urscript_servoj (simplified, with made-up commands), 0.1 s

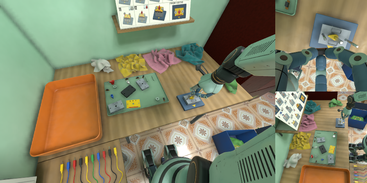R joints 34 -5 130 21 40 53, 303 -166 155, 19 3 -98, -18 -98 -6, 7, tips 0 -15 146, 13 9 146, -4 2 145. Torso joints 196. Base. Camera 46 197 633, 56 -10 -83, -18 -98 0
servoj([0.5897, -0.0888, 2.2621, 0.3607, 0.6978, 0.9219])
rq_move(242)
set_thumb([0.000, -0.015, 0.146])
set_index([0.013, 0.009, 0.146])
set_middle([-0.004, 0.002, 0.145])
set_torso([0.196])
set_base([0.000, 0.000, 0.0000])

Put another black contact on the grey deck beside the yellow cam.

servoj([0.6924, -0.0055, 2.3139, 0.4712, 0.5934, 0.8815])
rq_move(248)
set_thumb([0.000, -0.013, 0.146])
set_index([0.011, 0.006, 0.145])
